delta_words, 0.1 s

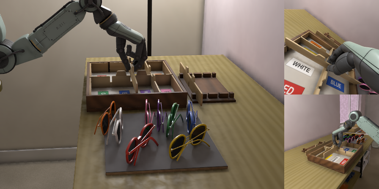R -36 378 1311, 3 100 1, 100 -3 7, 1, tips 19 45 149, 31 64 150, 8 66 150, -14 51 68. Base. Camera 467, 0 35 94, 100 0 0

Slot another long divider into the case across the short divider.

R left 1 down 4 tipnear 1 tipright 1 close 1t501511497i498494498m500495498r500500500
